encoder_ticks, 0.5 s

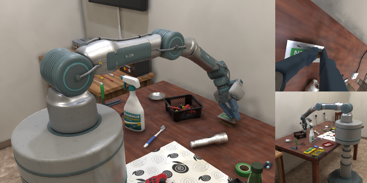R joints 18 85 42 -33 48 -163, 731 -340 49, 1 -44 -90, -24 -87 42, 9. Torso joints 296. Base. Camera -539 -636 780, 75 51 -42, 54 -84 -5
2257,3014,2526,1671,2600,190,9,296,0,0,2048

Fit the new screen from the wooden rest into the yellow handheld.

2248,3015,2575,1423,2606,324,7,296,0,0,2048
